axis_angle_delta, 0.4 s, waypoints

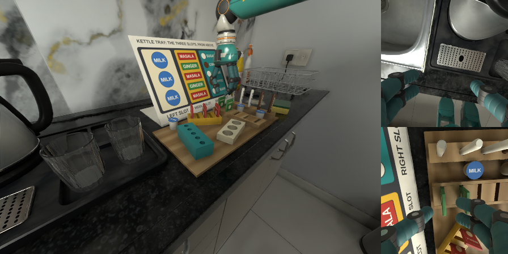R 490 -455 94, -7 0 -100, -100 -3 7, 30, tips 0 -24 146, 12 23 147, -12 23 146. L 410 207 219, 1 -1 -100, 19 -98 1, 70, tips 0 44 146, 12 -42 147, -12 -42 147. Base. Head -38 30. Camera 179 -56 215, 68 -53 -50, -62 -79 0

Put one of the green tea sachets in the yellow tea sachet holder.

right position: 0.0 0.0 -0.3; rotation: -0.30 -0.39 0.87 0.2; gripper: 2.7; thumb: 0.0 0.2 0.0; index: 0.0 -0.3 0.0; middle: 0.0 -0.2 0.0
left position: 0.0 -0.1 0.0; gripper: 7.0; thumb: 0.0 0.0 0.0; index: 0.0 0.0 0.0; middle: 0.0 0.0 0.0
base: 0.0 0.0 0.0
head: 0.8 -0.5
